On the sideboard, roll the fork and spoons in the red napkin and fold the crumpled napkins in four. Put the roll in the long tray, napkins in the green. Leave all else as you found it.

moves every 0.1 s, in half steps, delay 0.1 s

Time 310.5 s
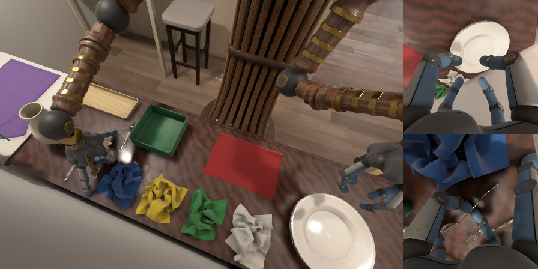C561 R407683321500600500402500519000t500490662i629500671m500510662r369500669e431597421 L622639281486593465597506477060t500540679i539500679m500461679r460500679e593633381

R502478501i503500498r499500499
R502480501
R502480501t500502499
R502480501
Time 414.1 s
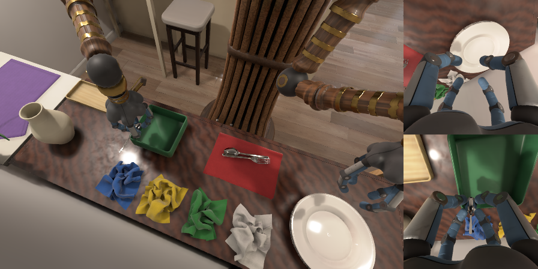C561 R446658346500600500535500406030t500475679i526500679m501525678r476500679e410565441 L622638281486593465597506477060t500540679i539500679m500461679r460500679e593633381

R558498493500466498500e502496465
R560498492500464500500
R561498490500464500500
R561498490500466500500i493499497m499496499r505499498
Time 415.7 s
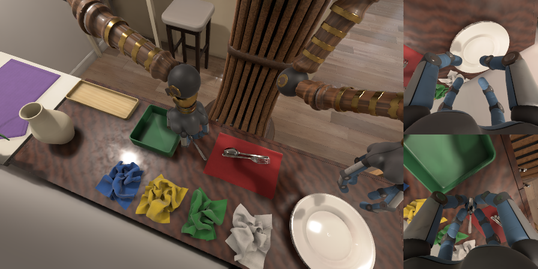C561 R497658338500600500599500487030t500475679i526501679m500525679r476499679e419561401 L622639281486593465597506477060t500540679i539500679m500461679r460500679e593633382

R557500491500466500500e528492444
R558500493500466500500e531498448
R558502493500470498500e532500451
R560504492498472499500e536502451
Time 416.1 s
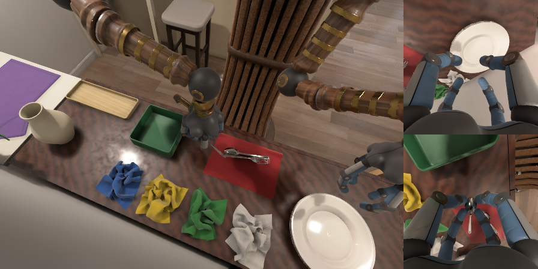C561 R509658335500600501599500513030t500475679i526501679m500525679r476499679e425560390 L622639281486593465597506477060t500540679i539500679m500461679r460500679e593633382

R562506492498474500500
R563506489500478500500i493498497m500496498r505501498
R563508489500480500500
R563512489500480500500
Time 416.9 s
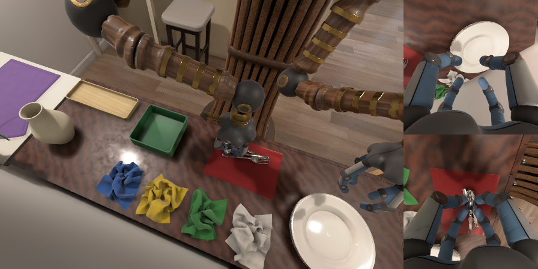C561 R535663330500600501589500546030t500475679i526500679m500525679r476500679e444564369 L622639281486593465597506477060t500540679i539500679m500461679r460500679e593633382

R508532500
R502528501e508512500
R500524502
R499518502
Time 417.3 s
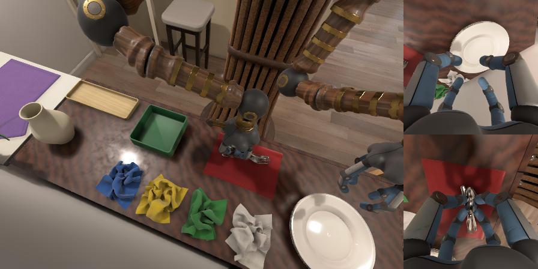C561 R539671330500600500587500550030t500475679i526500679m500525679r476500679e448568367 L622639281486593465597506477060t500540679i539500679m500461679r460500679e593632382

R500512502
R500506502
hold
hold
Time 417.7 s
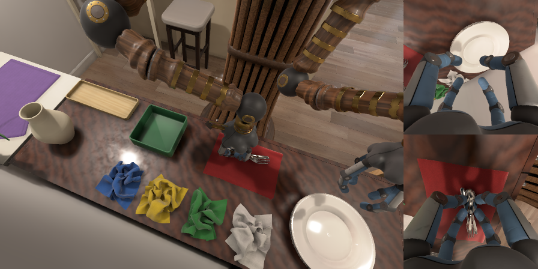C561 R539674330500600500587500550030t500475679i526500679m500525679r476500679e449570368 L622639281486593466597506477060t500540679i539500679m500461679r460500679e593632382

hold
hold
hold
R499500502
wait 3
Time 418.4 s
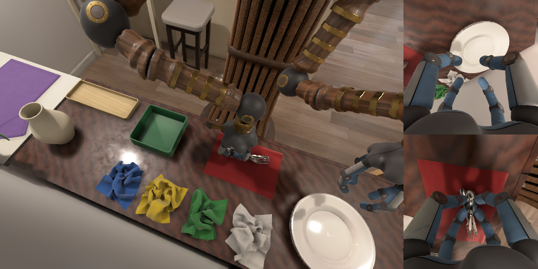C561 R539674330500600500587500550030t500475679i526500679m500525679r476500679e449570368 L622639281486593465597506477060t500540679i539500679m500461679r460500679e593632382

R500502502
R500508502
R500508502
R500506502
hold
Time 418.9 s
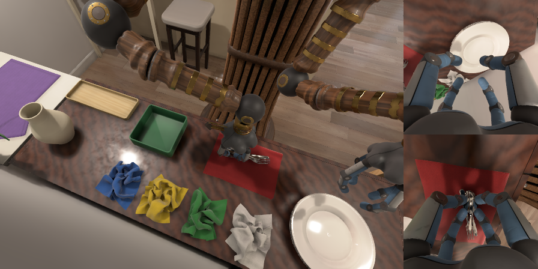C561 R539676330500600500587500550030t500475679i526500679m500525679r476500679e449571368 L622639281486593465597506477060t500540679i539500679m500461679r460500679e593632382

hold
hold
Rt500502499i497499498m500498499r502500499
Rt500499500i499500500m500499500r501500500
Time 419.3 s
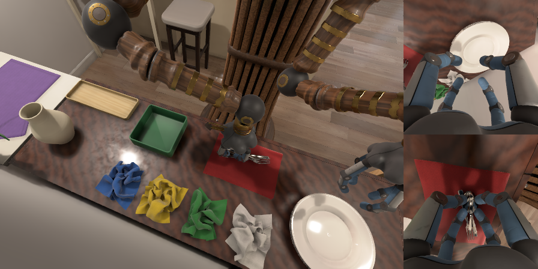C561 R539676330500600500587500550030t500475679i526500679m500525679r476500679e449571368 L622639281486593465597506477060t500540679i539500679m500461679r460500679e593632382

Ri501500500m500501500r499500500
Rt500499500i502500500m500502500r498500500
Rt500498500i502500500m500503500r497500500
Rt500496500i503500500m500504500r496500500
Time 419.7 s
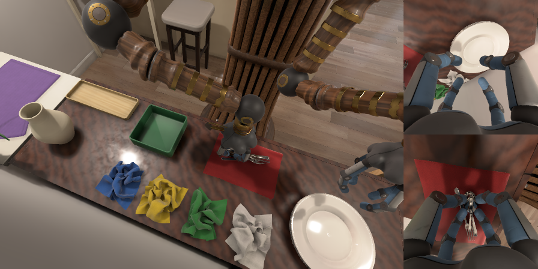C561 R539676330500600500587500550032t500474679i527501679m500526679r475500679e449571368 L622639281486593465597506477060t500540679i539500679m500461679r460500679e593632382

Rt500491500i508500500m500509500r491500500
Rt500487500i513499500m500513500r486500500
Rt500484500i517499500m500517500r483500500
Rt500483500i518500500m500518500r481500500
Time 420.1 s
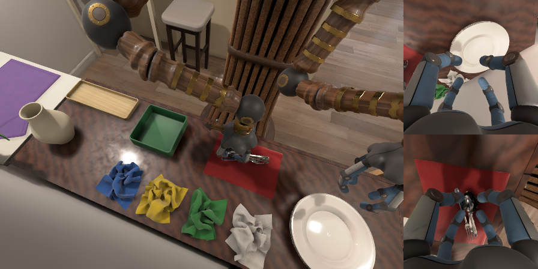C561 R539676330500600500587500550050t500465679i535500679m500534679r466500679e449571368 L622639281486593465597506477060t500540679i539500679m500461679r460500679e593632382

Rt500488500i513500500
Rm500508500
hold
hold
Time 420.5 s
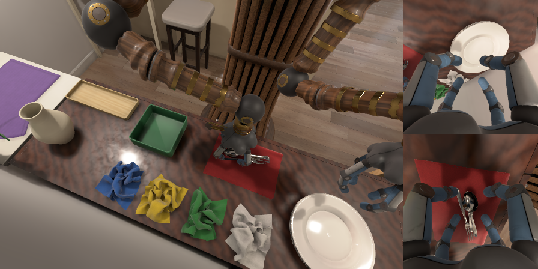C561 R539676330500600500587500550084t500448679i552500679m500551679r448500679e449571368 L622639281486593465597506477060t500540679i539500679m500461679r460500679e593632382

hold
hold
R502500500500496500500
R501500498500494500500
R503500495500492500500
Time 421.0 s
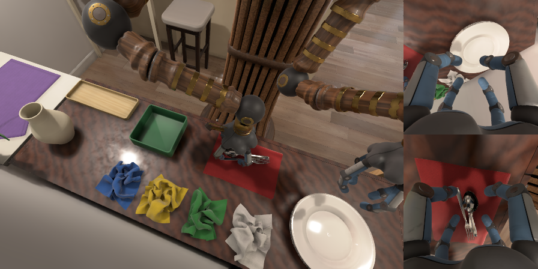C561 R539676329500600500586500551086t500447679i553500679m500553679r447500679e449571368 L622639281486593465597506477060t500540679i539500679m500461679r460500679e593632382

R504500493500488500500
R506502490500486500500
R508502490500484500500
R506504490500484500500
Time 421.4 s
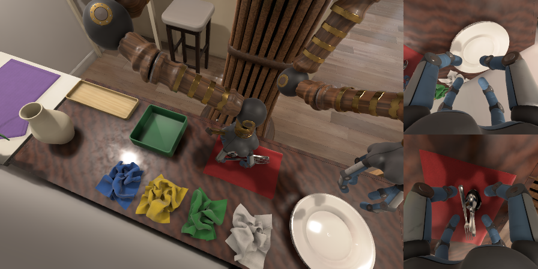C561 R540677328500600500581500558086t500447679i553500679m500553679r447500679e451570366 L622639281486593465597506477060t500540679i539500679m500461679r460500679e593632382

R504506493500488500500
R501510498
R500510502
R502506508498506500500
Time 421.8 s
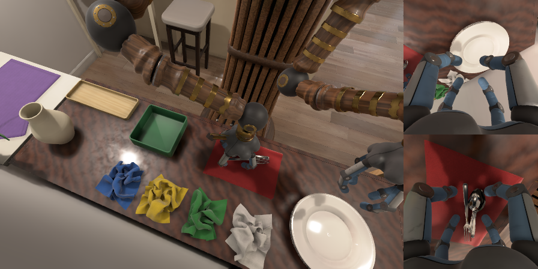C561 R541679326500600501576500565086t500447679i553500679m500553679r447500679e453570365 L622639281486593465597506477060t500540679i539500679m500461679r460500679e593632382

R505504511498510500500
R505502513500512500500
R503500514500514500500
R503498514500514500500e497506505
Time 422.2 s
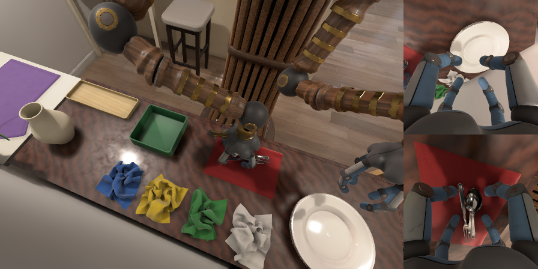C561 R542680328500600500581500559086t500447679i553500679m500553679r447500679e453572366 L622639281486593465597506477060t500540679i539500679m500461679r460500679e593632382

R505498513500514500500e499504502
R505498513500512500500
R505500513500512500500
R505500511500512500500
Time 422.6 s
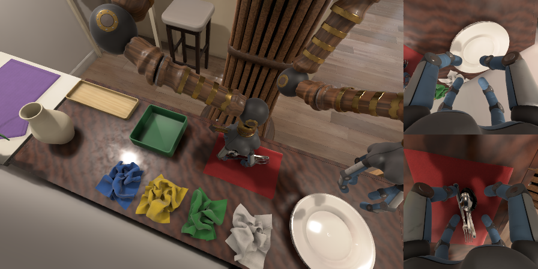C561 R543680330500600500586500550086t500447679i553500679m500553679r447500679e453573367 L622639281486593466597506477060t500540679i539500679m500461679r460500679e593633382

R505500511500510500500
R502500508500506500500
R501498506
hold
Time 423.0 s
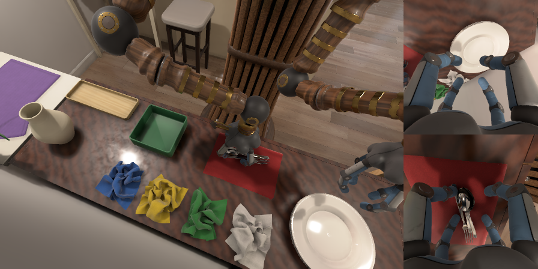C561 R543680332500600500589500545086t500447679i553500679m500553679r447500679e453575368 L622639281486593465597506477060t500540679i539500679m500461679r460500679e593633382

hold
hold
R500498500
R501498498t500501500i499500500m500499500r501500500
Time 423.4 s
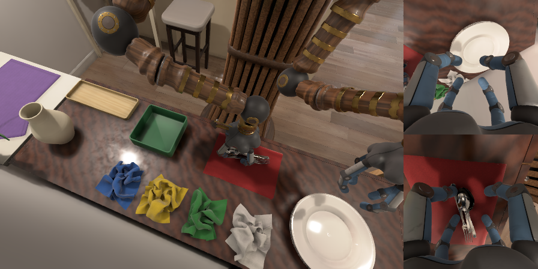C561 R544680332500600500589500545086t500447679i553500679m500553679r447500679e453575368 L622639281486593465597506477060t500540679i539500679m500461679r460500679e593633382

R503496495500496500500
R503492493500492500500
R504490491500490500500i499500500
R506490490500490500500t500502500i497500500m500497500r503500500
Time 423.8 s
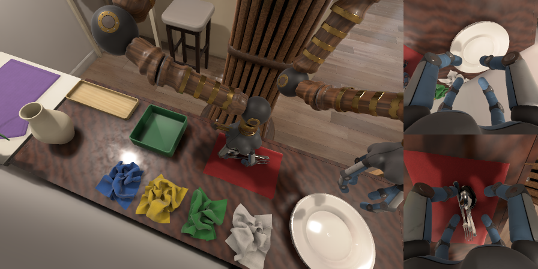C561 R544679330500600500588500548084t500448679i552500679m500552679r448500679e453574367 L622639281486593465597506477060t500540679i539500679m500461679r460500679e593633382

R510492489500490500500t500503499i495500499m500496499r504500499
R513496493500492500500t500502500i498500500m500498500r502500500
R517498494500494500500i498500500m500499500r501500500
R519498495498494499500t500503500i495500499m500495499r505500499
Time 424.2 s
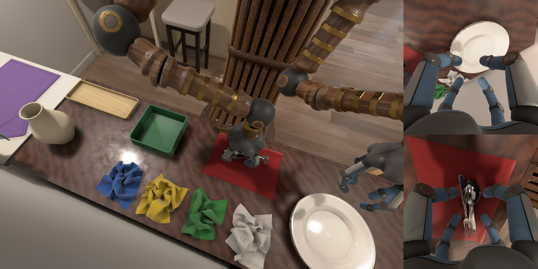C561 R546678328500600501584500554079t500451678i549500679m500549678r451500679e455573364 L622639281486593465597506477060t500540679i539500679m500461679r460500679e593633382

R519498495498494499500t500504500i496500500m500496500r504500500
R521500495500494500500t500504500i496500500m500496500r504500500
R521500495500494500500t500504501i496500501m500497501r503500501
R519500495500496500500t500504500i496500500m500496500r504500500
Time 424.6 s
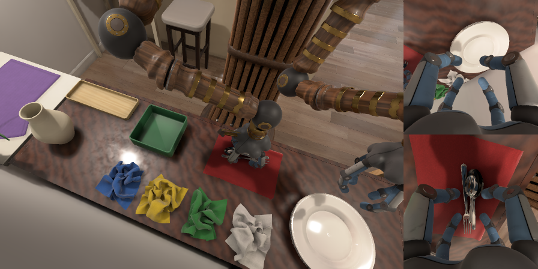C561 R551678326500600500581500558071t500455679i544500679m500545678r455500678e459573362 L622639281486593465597506477060t500540679i539500679m500461679r460500679e593633382

R516502496500496500500t500505500i496500500m500496500r504500500
R510506498t500502499i497500499r503500499
R504508501t500504498i494500498m500494498r506500498
R500506502t500499500i500499500m500501500r499500500e503498497
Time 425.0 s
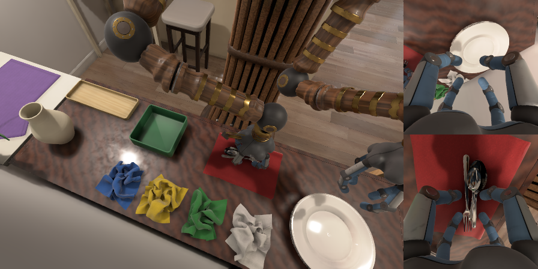C561 R554679325500600501580500560062t500459678i540500678m500541678r459500678e462574360 L622639281486593466597506477060t500540679i539500679m500461679r460500679e593633382

R499504502t500502499i497500499m500497499r503500499
R500502502t500503499i497500499m500497499r503500499
Rt500503499
Rt500502500
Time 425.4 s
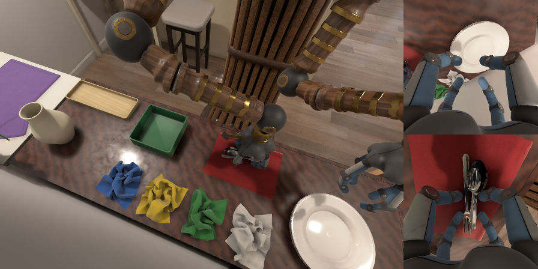C561 R554680325500600500580500560056t500462677i536500677m500538677r462500677e463573360 L622639281486593465597506477060t500540679i539500679m500461679r460500679e593632382

hold
Rt500497502i503500502m500503502r497500502
Rt500499501i499500501m500499501r500500501
Rt500502501i499500502m500499502r501500502
Rt500509501i492500501m500493501r507500501
Rt500510501i496500501m500491501r510500501
Rt500505500i494500500m500495500r505500500
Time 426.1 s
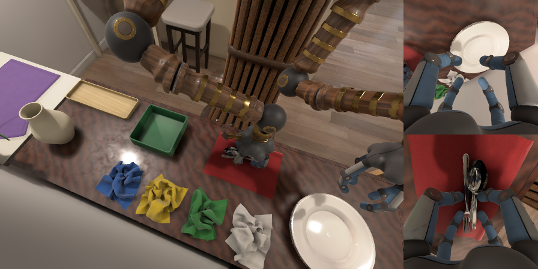C561 R554680325500600500580500560047t500467679i533500679m500534679r465500679e463573360 L622639281486593466597506477060t500540679i539500679m500461679r460500679e593632382

Ri498500499
Rt500503498i494500497m499495497r505501497
Ri495500498
hold
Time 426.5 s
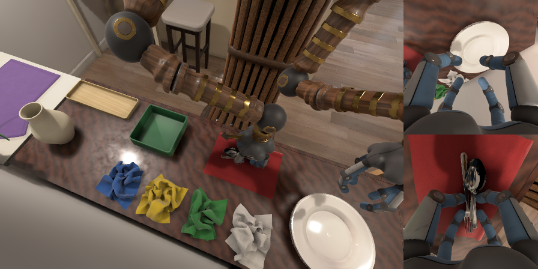C561 R554680325500600500580500560038t500472678i528500678m501530678r469499678e463573360 L622639281486593465597506477060t500540679i539500679m500461679r460500679e593632382

Rr503501499
hold
hold
hold
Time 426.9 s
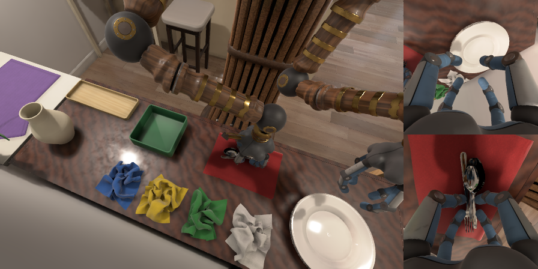C561 R554680325500600500580500560036t500473678i526500677m501529678r471499678e463573360 L622639281486593465597506477060t500540679i539500679m500461679r460500679e593632382

R499500502500502500500
R499500502500506500500
R500500502500508500500r502502500
R500500502500510500500
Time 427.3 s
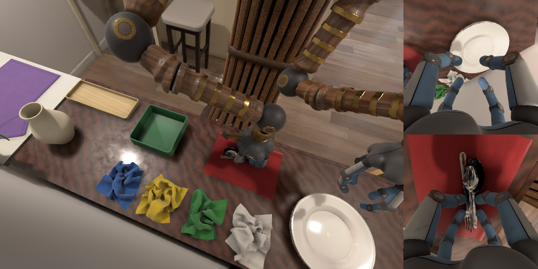C561 R554680325500600500582500558036t500473678i526500677m501529678r471499678e463574360 L622639281486593465597506477060t500540679i539500679m500461679r460500679e593632382

R500500502498512500500
R499500502498514500500r502501499
R499500502500512500500
R499500502500510500500
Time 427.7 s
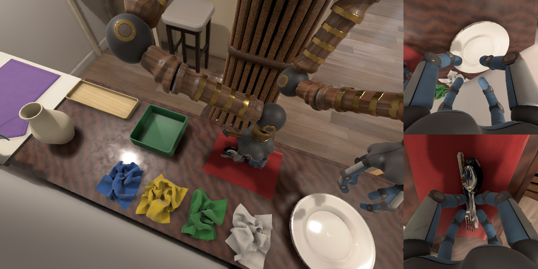C561 R554680325500600500587500550036t500473678i526500677m502529678r472499678e463575361 L622639281486593465597506477060t500540679i539500679m500461679r460500679e593632382

R500500502500510500500
R500500502500508500500
hold
R500500502500502500500
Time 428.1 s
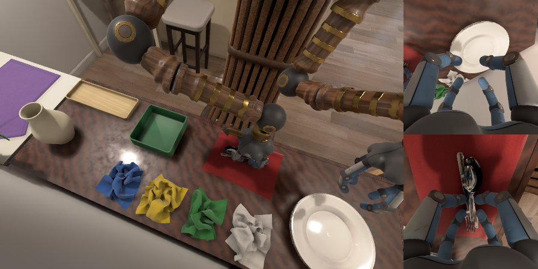C561 R554680325500600500589500545036t500473678i526500677m502529678r472499677e462576362 L622639281486593466597506477060t500540679i539500679m500461679r460500679e593632382

hold
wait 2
Ri501500500m498498500r500501500
Rt500496501i504500501m498502501r497501501
Rt500492501i509500501m498506501r493501501
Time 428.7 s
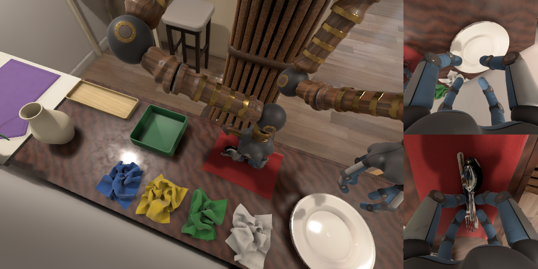C561 R554680325500600500590500544036t500473678i526500677m502529678r472499677e462577362 L622639281486593465597506477060t500540679i539500679m500461679r460500679e593632382

R499500502t500492501i509500501m498506501r493501501
Rt500494501m498506501r493501501
Rm499503500
Rt500499500r499500500
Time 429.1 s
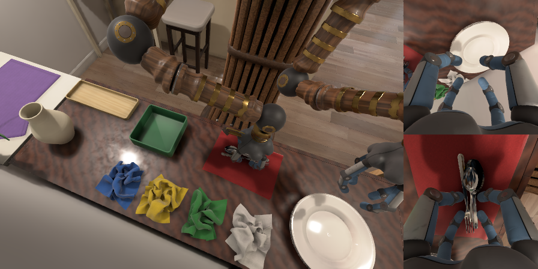C561 R554680325500600500590500544050t500465679i534500678m500535679r465500679e462577362 L622639281486593466597506477060t500540679i539500679m500461679r460500679e593632382

hold
hold
R500496502
R500490502
R499482502
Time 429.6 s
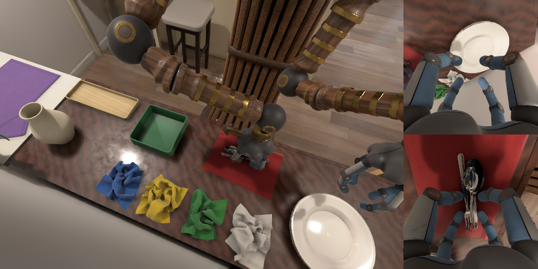C561 R554680325500600500590500544053t500464679i535500679m500536679r464500679e462577362 L622639281486593465597506477060t500540679i539500679m500461679r460500679e593632382

R499478502
R497472505
R496468507
R487468515502502500500t500501500m500499500r501500500
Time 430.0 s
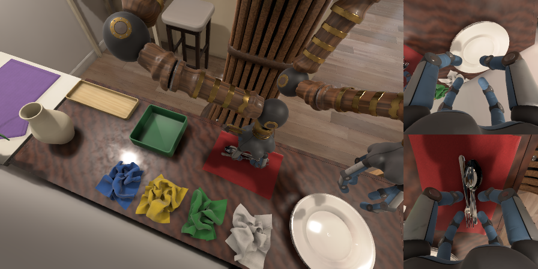C561 R554674326500600500590500544053t500464679i536500679m500536679r464500679e461575362 L622639281486593466597506477060t500540679i539500679m500461679r460500679e593632382

R475470524506502499500i499500500m500498500r502500500e471482509
R465476535508504498500t500504498i495500498m500495498r505500498e461484519
R459482543510504498500t500502500i498500500m500498500r502500500e455490529
R455484545510504498500t500504499i495500498m500495498r505500498e452492534
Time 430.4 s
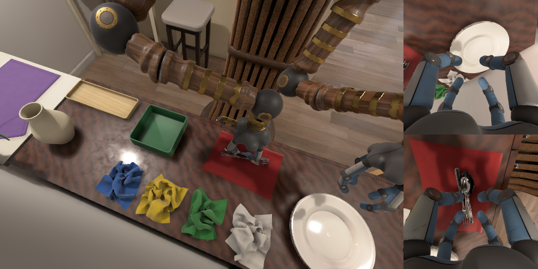C561 R548668332501600504591497542047t500466678i533500678m500533678r467500678e454571364 L622639281486593466597506477060t500540679i539500679m500461679r460500679e593633382

R456484547510506498500t500500501i501500501m500500501r500500501e453494536
R458482547510506498500t500502499i497500499m500497499r504500499e453492538
R457484545510504498500t500505498i491500497m500492497r509500497e455490537
R457484545510504498500t500501500i500500501m500499500r501500500e457488537
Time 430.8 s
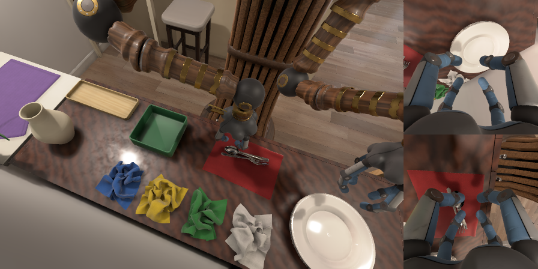C561 R538665342504599510592492538043t500469678i531500677m500531678r470500678e443569373 L622639281486593465597506477060t500540679i539500679m500461679r460500679e593632382

R457484545510504498500t500503499i497500499m500496499r503500499
R462484540508504498500t500498502i503500502m500503502r497500502
R469488534508504498500t500498502i503500502m500504502r496500502
R479492523506502499500i504500502
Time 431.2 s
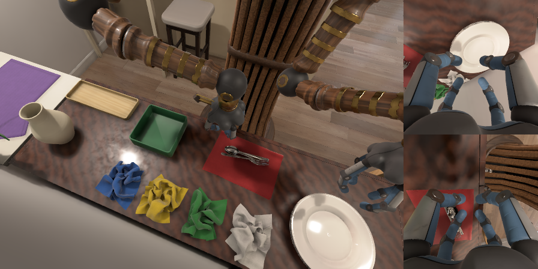C561 R529661351507598516593488534039t500470678i529500677m500528677r472500677e434567382 L622639281486593465597506477060t500540679i539500679m500461679r460500679e593633381

R489496515504502499500r497500501
R496498507
hold
hold
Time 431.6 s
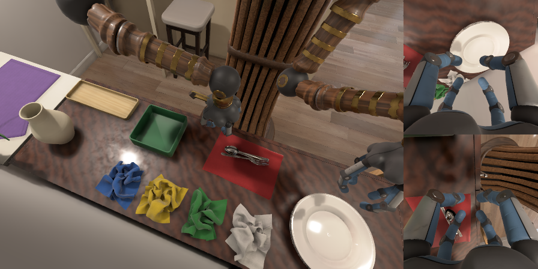C561 R526661354508598518594486533044t500468679i532500679m500532679r469500679e431566386 L622639281486593465597506477060t500540679i539500679m500461679r460500679e593633381

hold
L500498502
L499496502
L496492501498502500500
L496490499496504499500
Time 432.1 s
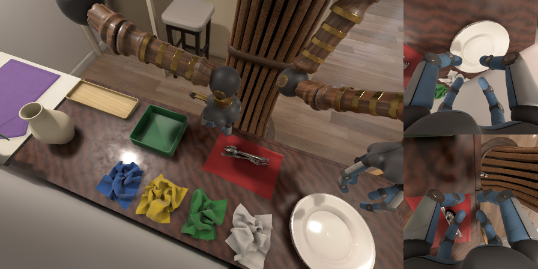C561 R526661354508598518594487533044t500468679i532500679m500532679r468500679e431566385 L621638281486593465597506476060t500540679i539500679m500461679r460500679e593633381

L493488497496506499500e511504502
L489484496494506499500e513504501
L487480497492508500500e510504500
L483478498492510500500e510504500
